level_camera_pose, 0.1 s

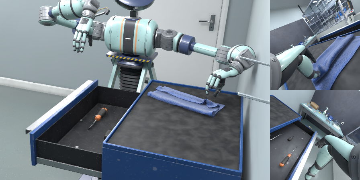R -212 438 1591, 0 100 0, -29 0 -96, 96, tips 15 -12 123, 21 106 124, 4 106 125, -13 107 122. L 366 552 1370, -30 94 -16, 82 34 45, 19, tips 15 -23 124, 15 -71 126, 6 -43 74, -10 -40 66. Camera 779, 2 38 93, 100 -6 0
R447609648500600500471500404096t500500500i500500500m500500500r500500500 L591638592470594484582534545019t500500500i500500500m500500500r500500500

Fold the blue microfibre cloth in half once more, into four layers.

L590633594474595484579531553022t500502500i500499500
